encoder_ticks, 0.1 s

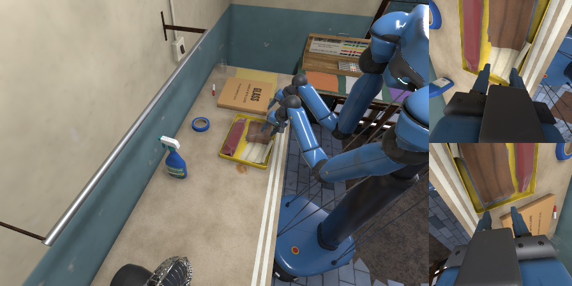R joints 27 -9 136 9 -104 -108, 399 -339 997, 40 -3 -91, 91 -7 41, 45. L joints -54 18 103 -14 -105 -46, 413 -156 997, 34 -8 -94, -94 6 -34, 45. Torso joints 742. Base. Camera 459 716 1845, 18 -64 -75, -97 -26 -1
2355,1944,3592,2152,863,815,45,1435,2253,3225,1894,850,1526,45,742,0,0,2048

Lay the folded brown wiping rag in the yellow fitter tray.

2368,1951,3599,2161,860,807,57,1441,2238,3257,1881,838,1515,58,742,0,0,2048
